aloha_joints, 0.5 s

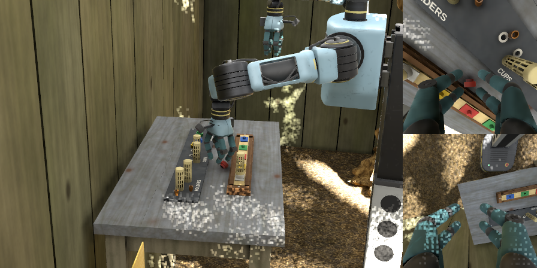R joints 17 107 -5 121 -69 92 118, 358 -381 301, 0 0 -100, 0 100 0, 34, tips 19 -25 131, 19 25 131, -19 25 131, -19 -25 131. L joints 81 32 -107 102 -103 71 37, 421 88 47, 0 0 -100, 80 -60 0, 25, tips 19 21 130, 19 -20 130, -19 -19 130, -19 19 130. Torso joints 790. Base. Camera -30 1675 734, 29 -89 -35, -95 -31 1
[1.414, 0.551, -1.859, 1.785, -1.791, 1.239, 0.644, 0.22, 0.019, 0.021, 0.130, 0.019, -0.020, 0.130, -0.019, -0.019, 0.130, -0.019, 0.019, 0.130, 0.293, 1.868, -0.084, 2.109, -1.213, 1.607, 2.060, 0.30, 0.019, -0.025, 0.131, 0.019, 0.025, 0.131, -0.019, 0.025, 0.131, -0.019, -0.025, 0.131, 0.790, 0.000, 0.000, 0.000]

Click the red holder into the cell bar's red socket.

[1.375, 0.533, -1.879, 1.746, -1.825, 1.202, 0.633, 0.26, 0.019, 0.023, 0.131, 0.019, -0.023, 0.131, -0.019, -0.022, 0.131, -0.019, 0.023, 0.131, 0.293, 1.868, -0.084, 2.109, -1.213, 1.607, 2.059, 0.30, 0.019, -0.025, 0.131, 0.019, 0.025, 0.132, -0.019, 0.025, 0.132, -0.019, -0.025, 0.132, 0.790, 0.000, 0.000, 0.000]
